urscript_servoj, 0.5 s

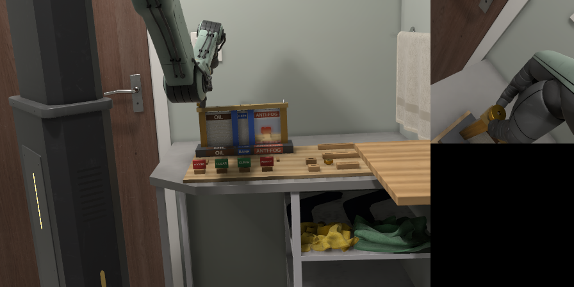R joints -44 32 84 16 -82 -25, 514 520 197, 2 1 -100, 32 95 1, 10, tips 19 34 148, 21 75 151, 8 53 85, -13 50 75. Torso joints 721. Base. Camera -390 -937 444, 53 82 -23, 83 -56 -7
servoj([-0.7678, 0.5515, 1.4747, 0.2796, -1.4258, -0.4375])
rq_move(232)
set_thumb([0.019, 0.034, 0.148])
set_index([0.021, 0.075, 0.151])
set_middle([0.008, 0.053, 0.085])
set_ring([-0.013, 0.050, 0.075])
set_torso([0.721])
set_base([0.000, 0.000, 0.0000])

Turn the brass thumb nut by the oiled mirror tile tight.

servoj([-0.7688, 0.5515, 1.4749, 0.2791, -1.4267, -0.4359])
rq_move(229)
set_thumb([0.005, 0.035, 0.148])
set_index([0.036, 0.073, 0.151])
set_base([0.000, 0.000, -0.0002])
